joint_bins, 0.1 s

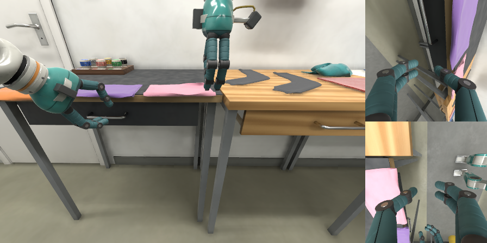R joints 105 45 -67 91 -93 94 66, 532 -65 867, 1 1 -100, -100 -4 -1, 35, tips 0 -27 146, 12 26 147, -12 26 147. L joints 69 82 -65 124 -148 40 61, 542 211 782, 64 -32 -70, 63 -30 72, 32, tips 0 25 146, 12 -24 147, -12 -24 146. Torso joints 392. Base. Head 0 29. Camera 187 0 944, 88 0 -48, 0 -100 0

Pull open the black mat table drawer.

128 128 128 128 128 128 128 72 128 128 128 128 128 128 128 128 128 100 123 152 125 114 119 124 64 128 128 128 128 128 128 128 128 128 128 128 128 128 128 128
